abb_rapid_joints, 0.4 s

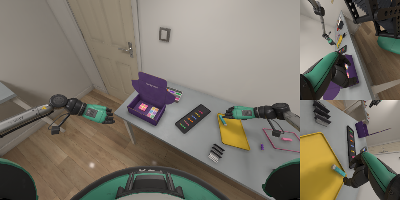R joints 14 61 -19 56 115 -68 -133, 429 -514 71, 43 -3 -90, 7 100 0, 28, tips 15 17 124, 15 75 126, 6 44 74, -10 41 66, -21 39 60. L joints 3 75 -23 117 -73 53 77, 357 222 167, 40 -16 -90, 34 94 -2, 26, tips 15 -18 125, 15 -76 125, 6 -43 74, -10 -40 66, -21 -39 60. Torso joints 384. Base. Head 0 48. Camera 86 0 639, 66 0 -76, 0 -100 0
T_ROB_R: MoveAbsJ [14.1,61.2,-19.5,56.3,114.9,-68.3,-133.3], vmax, fine, tool0;
T_ROB_R: g_MoveTo 27.6;
T_ROB_R: Set_thumb [14.9,17.0,124.4];
T_ROB_R: Set_index [14.8,75.5,125.5];
T_ROB_R: Set_middle [6.1,43.8,74.0];
T_ROB_R: Set_ring [-9.8,40.7,66.3];
T_ROB_R: Set_little [-21.4,38.7,59.8];
T_ROB_L: MoveAbsJ [3.1,74.7,-23.4,117.5,-73.2,53.1,77.4], vmax, fine, tool0;
T_ROB_L: g_MoveTo 26.5;
T_ROB_L: Set_thumb [14.8,-18.0,124.5];
T_ROB_L: Set_index [15.2,-75.6,125.3];
T_ROB_L: Set_middle [6.0,-43.3,74.4];
T_ROB_L: Set_ring [-9.7,-40.3,66.2];
T_ROB_L: Set_little [-21.2,-38.7,59.9];
Set_torso [383.8];
Set_base [0.0,0.0,0.0];
Set_head [0.0,48.0];

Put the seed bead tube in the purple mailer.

T_ROB_R: MoveAbsJ [14.4,57.2,-18.8,51.7,114.5,-65.2,-136.4], vmax, fine, tool0;
T_ROB_R: g_MoveTo 18.0;
T_ROB_R: Set_thumb [14.8,22.2,123.9];
T_ROB_R: Set_index [14.9,67.1,125.1];
T_ROB_R: Set_middle [6.0,43.8,74.1];
T_ROB_R: Set_ring [-9.8,40.7,65.8];
T_ROB_R: Set_little [-21.0,39.2,59.4];
T_ROB_L: g_MoveTo 26.7;
T_ROB_L: Set_thumb [14.7,-18.0,124.6];
T_ROB_L: Set_index [15.2,-75.6,125.0];
T_ROB_L: Set_middle [6.0,-43.3,74.8];
T_ROB_L: Set_ring [-10.3,-40.3,66.2];
T_ROB_L: Set_little [-20.5,-38.8,60.0];
